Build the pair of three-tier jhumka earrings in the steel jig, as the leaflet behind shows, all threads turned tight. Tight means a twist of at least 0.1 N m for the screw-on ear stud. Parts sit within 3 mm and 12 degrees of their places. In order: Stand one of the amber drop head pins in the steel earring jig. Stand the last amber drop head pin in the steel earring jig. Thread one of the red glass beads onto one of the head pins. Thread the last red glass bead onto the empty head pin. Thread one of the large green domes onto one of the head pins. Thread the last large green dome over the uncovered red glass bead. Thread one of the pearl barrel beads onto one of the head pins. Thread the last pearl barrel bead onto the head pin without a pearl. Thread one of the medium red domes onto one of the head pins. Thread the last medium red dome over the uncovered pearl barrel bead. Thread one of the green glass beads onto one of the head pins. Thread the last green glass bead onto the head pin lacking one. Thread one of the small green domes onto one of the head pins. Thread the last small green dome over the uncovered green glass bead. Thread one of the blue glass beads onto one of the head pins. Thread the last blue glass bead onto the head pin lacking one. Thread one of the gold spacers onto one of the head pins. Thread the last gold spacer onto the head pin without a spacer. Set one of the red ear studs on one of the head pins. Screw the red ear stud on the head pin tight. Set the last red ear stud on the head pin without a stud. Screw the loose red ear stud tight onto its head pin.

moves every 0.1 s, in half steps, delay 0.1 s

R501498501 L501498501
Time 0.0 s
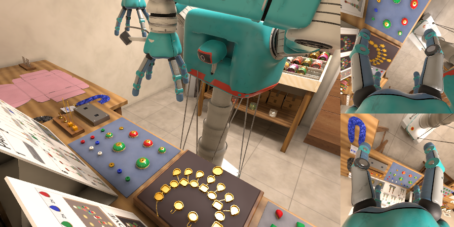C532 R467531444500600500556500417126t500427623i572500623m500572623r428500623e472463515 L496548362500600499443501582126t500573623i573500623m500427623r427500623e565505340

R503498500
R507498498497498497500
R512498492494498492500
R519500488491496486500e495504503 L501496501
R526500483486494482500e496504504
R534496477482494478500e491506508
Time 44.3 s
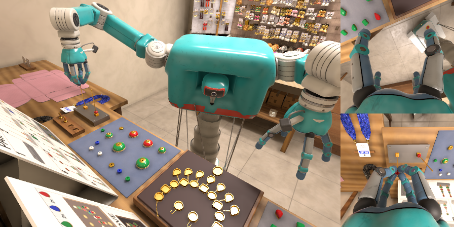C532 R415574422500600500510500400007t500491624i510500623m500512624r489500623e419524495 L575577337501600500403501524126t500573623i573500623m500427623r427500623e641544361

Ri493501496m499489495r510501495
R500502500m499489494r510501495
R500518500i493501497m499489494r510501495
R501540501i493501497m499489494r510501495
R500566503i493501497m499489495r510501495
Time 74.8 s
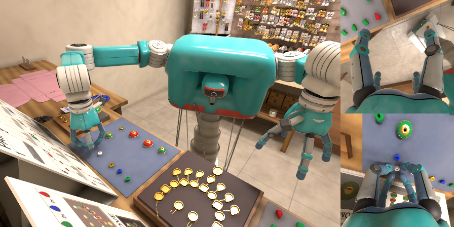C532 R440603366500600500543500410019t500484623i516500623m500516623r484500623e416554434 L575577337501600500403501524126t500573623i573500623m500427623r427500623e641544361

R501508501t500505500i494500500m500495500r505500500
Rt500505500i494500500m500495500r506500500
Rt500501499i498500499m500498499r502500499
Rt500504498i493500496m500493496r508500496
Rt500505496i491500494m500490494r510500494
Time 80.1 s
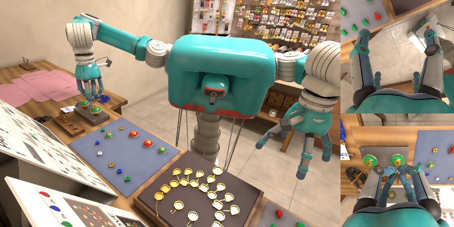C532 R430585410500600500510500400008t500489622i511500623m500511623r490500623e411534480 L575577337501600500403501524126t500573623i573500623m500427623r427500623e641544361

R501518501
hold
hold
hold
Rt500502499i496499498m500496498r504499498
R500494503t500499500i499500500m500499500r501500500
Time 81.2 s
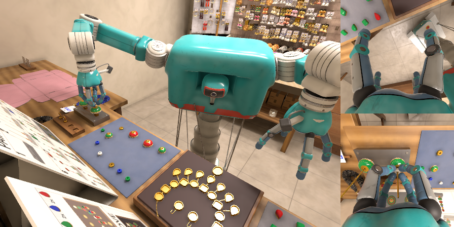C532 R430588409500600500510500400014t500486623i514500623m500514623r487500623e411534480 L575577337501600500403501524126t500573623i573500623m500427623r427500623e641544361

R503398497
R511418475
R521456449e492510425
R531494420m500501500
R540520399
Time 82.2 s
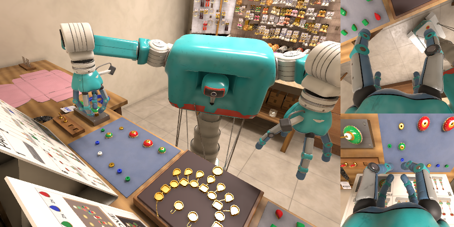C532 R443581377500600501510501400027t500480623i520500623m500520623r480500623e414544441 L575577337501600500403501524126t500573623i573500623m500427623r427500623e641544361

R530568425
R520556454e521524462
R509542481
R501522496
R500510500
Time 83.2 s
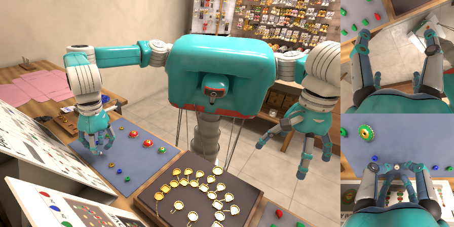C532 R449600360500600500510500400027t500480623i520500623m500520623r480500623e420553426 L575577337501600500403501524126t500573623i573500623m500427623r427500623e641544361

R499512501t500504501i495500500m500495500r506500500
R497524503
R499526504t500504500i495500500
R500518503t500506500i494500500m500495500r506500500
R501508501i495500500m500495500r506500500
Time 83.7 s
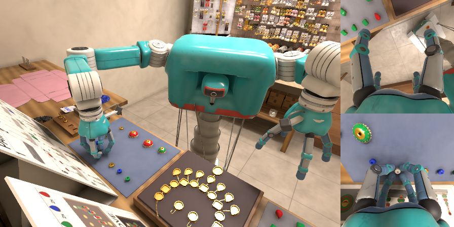C532 R449605360500600500510500400018t500484623i515500623m500516623r485500624e420555427 L575577337501600500403501524126t500573623i573500623m500427623r427500623e641544361

R501502501t500505500i494500500m500495500r506500500
Rt500505500i494500500m500495500r506500500
Rt500505500i499500500m500498500r501500500
Rt500502498i495500497m500496497r505500497
Rt500505496i490500494m500490494r510500494
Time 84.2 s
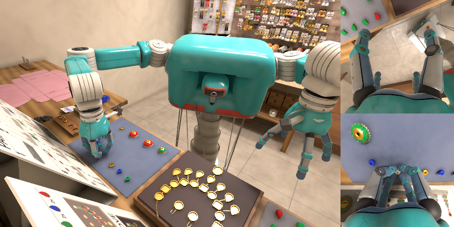C532 R449605360500600500510500400009t500490624i512500624m500513624r489500624e420555427 L575577337501600500403501524126t500573623i573500623m500427623r427500623e641544361

Rt500505496i489500494r511500494
Ri490500495m500491496r510500495
hold
R499498501
R499494501
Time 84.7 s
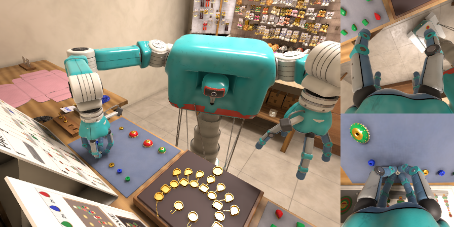C532 R449605360500600500510500400008t500490623i511500623m500511623r490500623e420556427 L575577337501600500403501524126t500573623i573500623m500427623r427500623e641544361

R499478504
R496460510
R485438532
R472422555
R462416573
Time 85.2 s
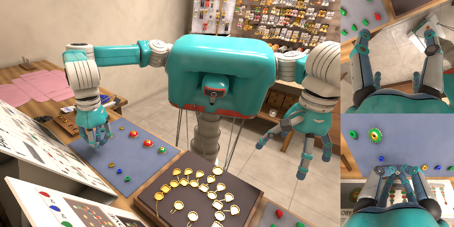C532 R446596364500600500510500400008t500490623i511500623m500511623r490500623e418552429 L575577337501600500403501524126t500573623i573500623m500427623r427500623e641544361

R456418582
R454420585
R454424588
R451434593
R447446598
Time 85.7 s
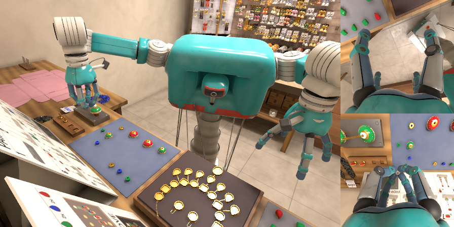C532 R434575387500600499510499400008t500490623i511500623m500511623r490500623e411541450 L575577337501600500403501524126t500573623i573500623m500427623r427500623e641544361

R443462602
R442476607
R444484605
R449488596
R461494570
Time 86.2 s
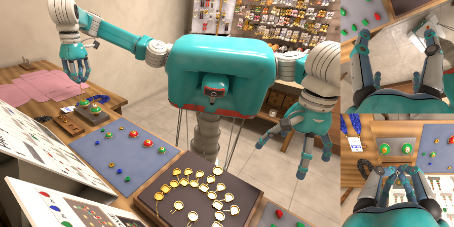C532 R419567414500600500510500400008t500490623i511500623m500511623r490500623e413531482 L575577337501600500403501524126t500573623i573500623m500427623r427500623e641544361

R477500541e518490543
R490504518e505500518
R497504506
R500502503
R500502503
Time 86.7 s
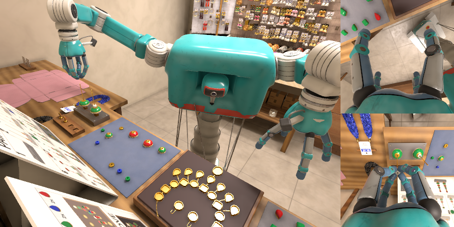C532 R415568422500600500510500401008t500490623i511500623m500511623r490500623e417528494 L575577337501600500403501524126t500573623i573500623m500427623r427500623e641544361

hold
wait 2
R500500500
R499504501
R499508501
R500508503
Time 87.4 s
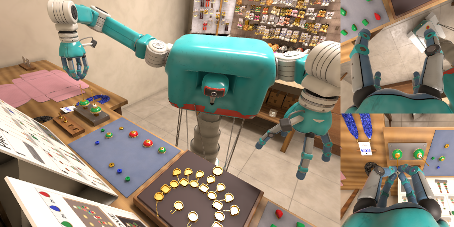C532 R414569422500600500510500400008t500490623i511500623m500511623r490500623e417528494 L575577337501600500403501524126t500573623i573500623m500427623r427500623e641544361

R500508503
R500506503
R500506503
R500506500
R500506500
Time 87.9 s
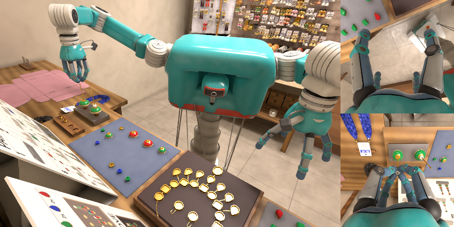C532 R414572423500600500510500400008t500490623i511500623m500511623r490500623e417527495 L575577337501600500403501524126t500573623i573500623m500427623r427500623e641544361

R501506501
R500506503
R500504503
hold
hold
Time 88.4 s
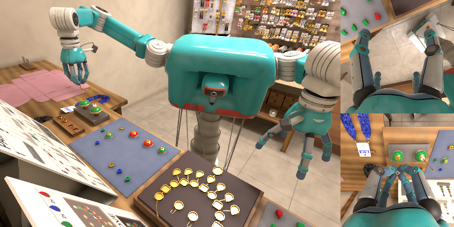C532 R414574423500600500510500400008t500490623i511500623m500511623r490500623e418527495 L575577337501600500403501524126t500573623i573500623m500427623r427500623e641544361

R500512500
R500532500
R500556500
R501570501
R500560503
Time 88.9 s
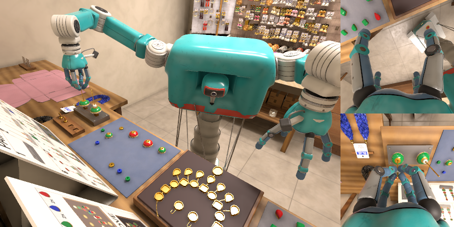C532 R414581422500600500510500400008t500490623i511500623m500511623r490500623e418527495 L575577337501600500403501524126t500573623i573500623m500427623r427500623e641544361

R500540503
R501518501
hold
hold
hold
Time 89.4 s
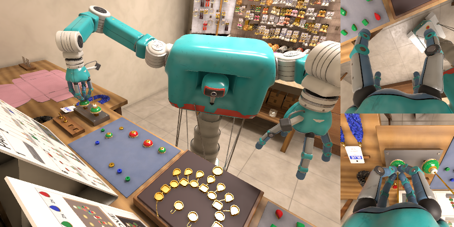C532 R414591423500600500510500400008t500490623i511500623m500511623r490500623e417528495 L575577337501600500403501524126t500573623i573500623m500427623r427500623e641544361

Rt500502499i496500498m499494497r504500498
Rt500486505i514500505m500510504r486500505
Rt500461506i553500503m500533506r447500503
Rt500449503i572500493m500548504r427500493
Rt500457498i565500486m500550498r430500482
Rt500473495m500536494
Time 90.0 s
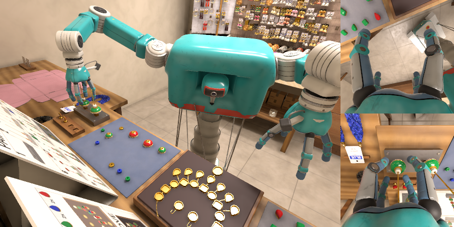C532 R414591423500600500510500400065t500457630i550500629m500536629r450500629e417528495 L575577337501600500403501524126t500573623i573500623m500427623r427500623e641544361

Rt500484495i518500490
Rt500490496i509500494r490500493
Ri506500495m500504498r495500496
R499486501t500510500i506500495m500494499
R499462501t500514500m500489499r499500499
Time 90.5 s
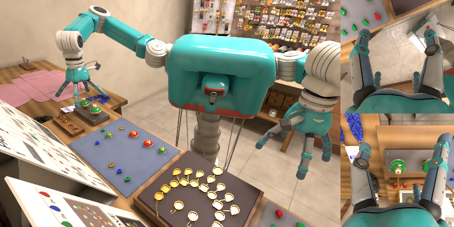C532 R414591423500600500510500400126t500427623i591500613m500571624r405500609e417527495 L575577337501600500403501524126t500573623i573500623m500427623r427500623e641544361

R501430501t500514500m500489500
R501396501t500509499m500489499
R515398492500498500500t500506500m500489500
R541430475500492500500t500505500i501500499m500488500
R570468455500488500500t500504500m500488500
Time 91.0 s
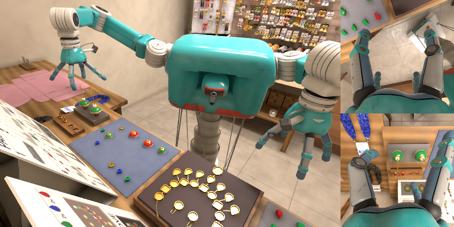C532 R415572422500600500510500401098t500444623i596500609m500556623r404500609e417527494 L575577337501600500403501524126t500573623i573500623m500427623r427500623e641544361

R594492439500482500500t500506500m500488498
R607502432500480500500t500507500m500488494
R611506427500480500500t500508500m500488491e480532375
R606514429500480500500t500508499m500488490e494528371
R605530433500478500500t500508497m500491493e507530372
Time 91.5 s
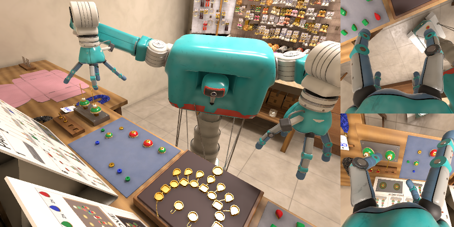C532 R440569405500600500526500403071t500453623i595500609m500537618r404500609e410534469 L575577337501600500403501524126t500573623i573500623m500427623r427500623e641544361

R594554439500478500500t500509493m500496496e512534390
R579580447499478499500t500511491m500497499
R568594456499480499500t500511491
R560600463501482499500t500506498i500500499m500495498r501500501
R544588472500486500500t500496503i501500499m500499500r499500500
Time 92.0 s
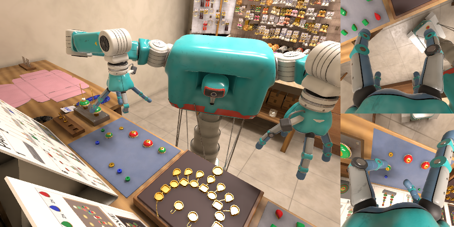C532 R464586389499600500545500411047t500468614i595500610m500528611r404500609e414545440 L575577337501600500403501524126t500573623i573500623m500427623r427500623e641544361

R523564486499492499500t500498500
R510538498t500502497
R503518503t500505495
R500506500t500502499m500498499
Rt500501499m500501500
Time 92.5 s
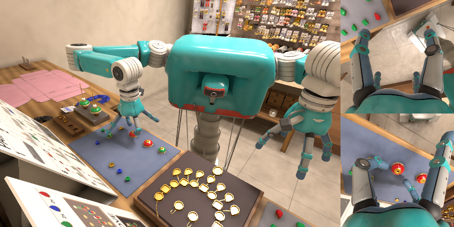C532 R470602385500600500551500414043t500470612i594500610m500527611r405500610e416554433 L575577337501600500403501524126t500573623i573500623m500427623r427500623e641544361

Rt500499500m500498499r499500499
Rt500502499i499500501m500495498r501500501
Rt500502499i496500503r504500503
Ri495500504r505500504
Ri503500497m500504502r497500497
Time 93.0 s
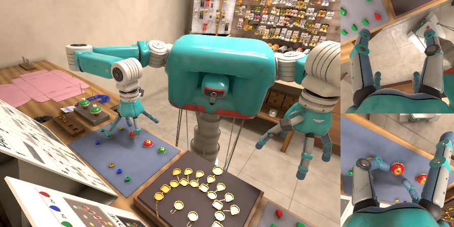C532 R470603385500600500551500414037t500472611i592500612m500523609r408500612e416554433 L575577337501600500403501524126t500573623i573500623m500427623r427500623e641544361

R501506501t500505500m500497502
R503524500m500497502
R501530499t500505500
R500524500t500504500m500495500
R501514501t500504501m500495500
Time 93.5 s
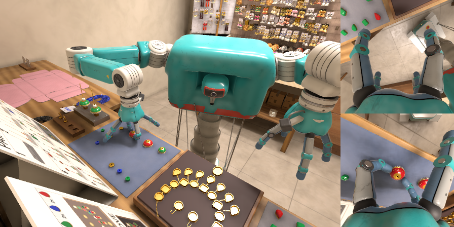C532 R470608384500600500551500414029t500478611i596500609m500520611r404500608e416556433 L575577337501600500403501524126t500573623i573500623m500427623r427500623e641544361

R500506503t500499500m500499499
R500504503t500501499i498500502m500496498r502500502
Rt500503498i495500504m500493496r505500504
hold
Ri495500504r505500504
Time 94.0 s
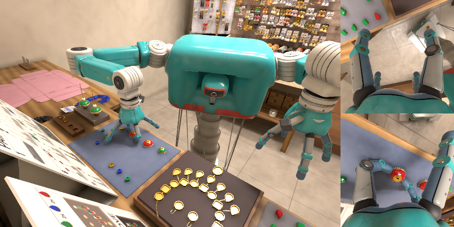C532 R470609384500600500551500414027t500478610i593500611m500519610r406500610e416557433 L575577337501600500403501524126t500573623i573500623m500427623r427500623e641544361

Ri495500504r505500504
Ri495500504
Ri494500504r505500504
R500500503i494500504r505500504
R500498503i494500504m500494498
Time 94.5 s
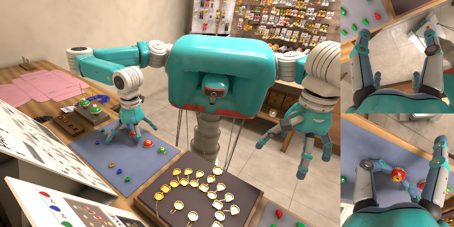C532 R470609384500600500551500414027t500478610i586500616m500519610r407500611e416557433 L575577337501600500403501524126t500573623i573500623m500427623r427500623e641544361

R500488503i494500503r505500504
R499472504500500500500
R492446509500504500500t500504498i496500502m500493497r505500504
R477420517500510500500i495500502r506500504
R462402525500516500500
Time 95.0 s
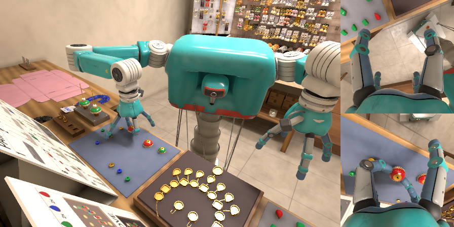C532 R469601385500600500549500413027t500478610i579500620m500518611r412500616e416554434 L575577337501600500403501524126t500573623i573500623m500427623r427500623e641544361

R454394531500522500500e485440553
R447396536500524500500r503500502
R439404542500524500500
R426424550500524500500
R413450556500524500500
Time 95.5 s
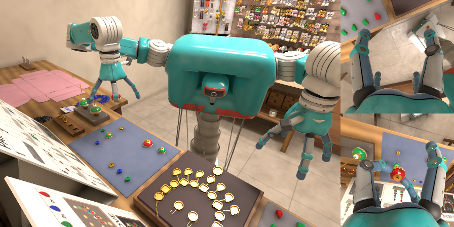C532 R454574395500600499530499405027t500478610i575500622m500518611r418500619e412540449 L575577337501600500403501524126t500573623i573500623m500427623r427500623e641544361

R404476562501524501500
R406494561501522501500r499500499
R428506548500518500500
R458518529500510500500
R481520512r502500501
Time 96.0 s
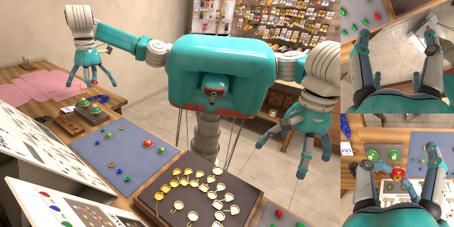C532 R432571409500600500511500401027t500478610i575500622m500518611r418500619e411533476 L575577337501600500403501524126t500573623i573500623m500427623r427500623e641544361

R495514503
R499506501
Rr503500501
R501500501500502500500
hold
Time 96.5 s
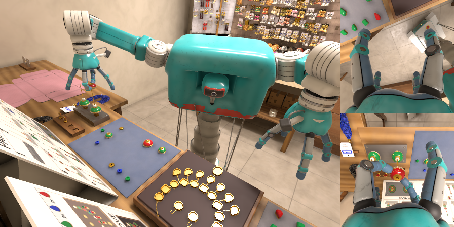C532 R430575410500600500510500401027t500478610i575500622m500518611r421500621e412533479 L575577337501600500403501524126t500573623i573500623m500427623r427500623e641544361

Rr503500501
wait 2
R499498501
R497498497
R496502496
R499506499
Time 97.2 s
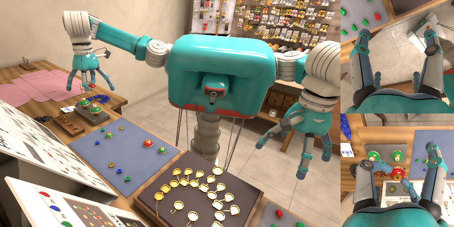C532 R430575409500600500510500400027t500478610i575500622m500518611r424500621e411533479 L575577337501600500403501524126t500573623i573500623m500427623r427500623e641544361

R499506501
R500506503
R501506501
hold
hold
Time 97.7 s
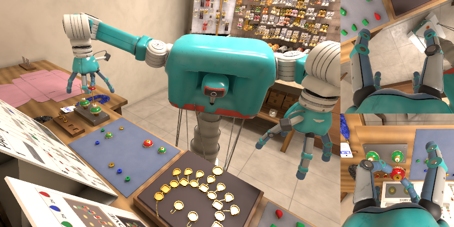C532 R430577409500600500510500400027t500478610i575500622m500518611r424500622e411533479 L575577337501600500403501524126t500573623i573500623m500427623r427500623e641544361

hold
R500510503
R500526503
R499546501
R500558500
R501552501
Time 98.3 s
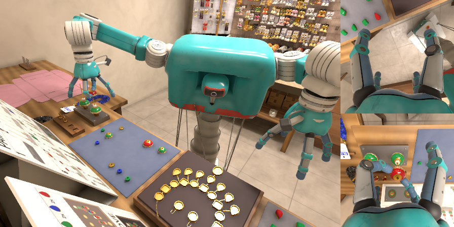C532 R430583409500600500510500400027t500478610i575500622m500518611r424500621e411534479 L575577337501600500403501524126t500573623i573500623m500427623r427500623e641544361

R501534501
R499514501
R500502503
hold
hold
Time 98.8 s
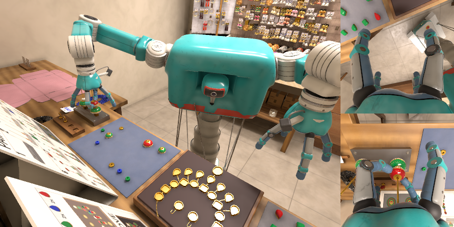C532 R429592409500600500510500400027t500478610i575500622m500518611r424500622e411535479 L575577337501600500403501524126t500573623i573500623m500427623r427500623e641544361

hold
Rt500503499m500495497
R500494500t500501499m500498499
R500492500t500499500m500501500
R501488501t500498500m500502500
R500470503t500497500m500504500
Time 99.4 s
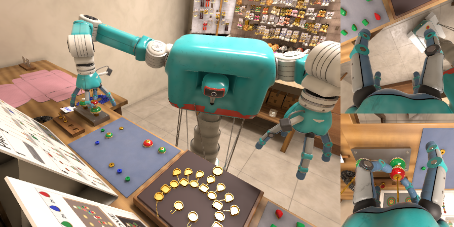C532 R430591409500600500510500400029t500477611i575500622m500519611r424500622e411535479 L575577337501600500403501524126t500573623i573500623m500427623r427500623e641544361

R500446503t500495500i501500499m500505500r499500499
R501414501t500496500i510500495m500507500r490500495
R504394498i512500494m500506500r486500492
R525414487i515500491r487500493
R549452472i510500493r490500493e494508438
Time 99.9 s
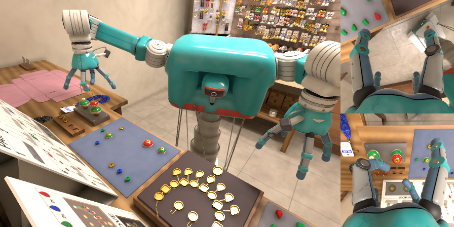C532 R430572408500600500509500400041t500472611i584500617m500526611r415500617e411533478 L575577337501600500403501524126t500573623i573500623m500427623r427500623e641544361

R575486452i509500493r492500494e496514408
R594504439r494500495e502518389
R600522436i504500497
R598536438i503500498
R593552441
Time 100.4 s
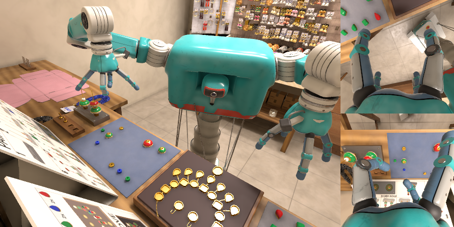C532 R453572394500600500510500400042t500472611i595500609m500528611r405500609e411537453 L575577337501600500403501524126t500573623i573500623m500427623r427500623e641544361

R587562444
R586568446
R585570447
R578570452
R567568458
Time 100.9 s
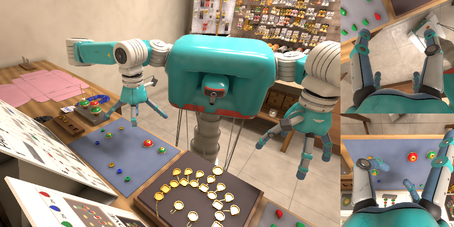C532 R477590378499600500510500400042t500472611i597500608m500528611r404500609e421547426 L575577337501600500403501524126t500573623i573500623m500427623r427500623e641544361

R544556475
R519540490
R504522498
R501508501
R500502503
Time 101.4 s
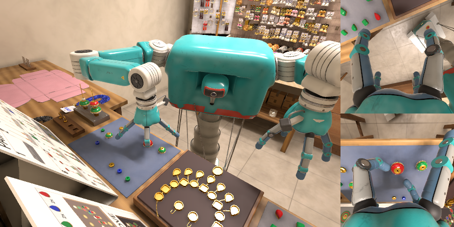C532 R484602373500600500510500400042t500472611i597500608m500528611r404500609e427555417 L575577337501600500403501524126t500573623i573500623m500427623r427500623e641544361

hold
hold
hold
R500514500t500505501m500495500
R500530500e499510501
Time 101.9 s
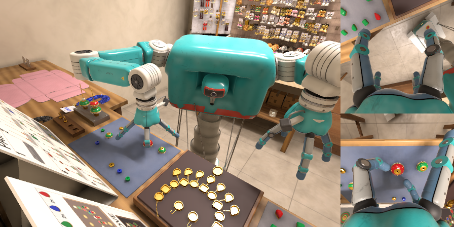C532 R484603373500600500510500400042t500472611i597500608m500528611r404500609e427555417 L575577337501600500403501524126t500573623i573500623m500427623r427500623e641544361

R500530503t500505500m500495500
R500518503t500504500m500495500
R500510503t500503500m500495500
Rt500503500m500495500
Rt500498500m500499500
R500504500501500499500t500500499i499500501m500497498r501500501
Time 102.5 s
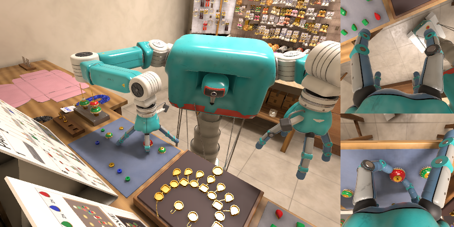C532 R484609373500600499510500400028t500479611i597500608m500521611r404500609e427557418 L575577337501600500403501524126t500573623i573500623m500427623r427500623e641544361

Rt500502498i496500503m500494497r505500504
R500502503i493500505m500495498
Rt500504499r505500504
Ri495500504r505500504
Ri494500504
